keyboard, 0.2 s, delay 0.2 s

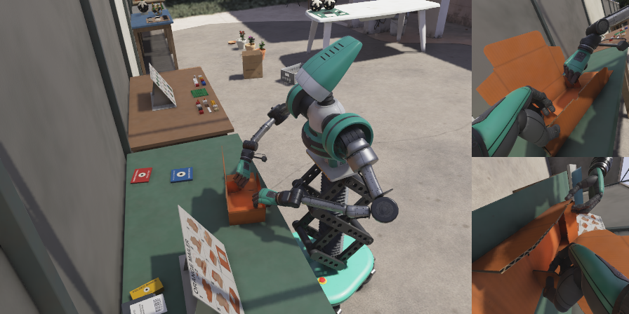R -88 1089 1471, -59 79 -14, 20 -2 -98, 0, tips 16 34 107, 20 48 107, 6 45 63, -10 43 56, -22 42 50. L 34 1046 1281, -27 87 41, 81 44 -39, 26, tips 15 -27 124, 21 -66 125, 4 -68 125, -12 -64 122, -27 -65 109. Base. Camera 1122, -4 53 85, 100 8 0

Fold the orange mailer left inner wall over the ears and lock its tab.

R> a2 L> a3 r2 j1 z4 thumb 1 4 1 index 0 -3 1 middle 0 -2 0 ring 0 -4 0 little 0 -6 0
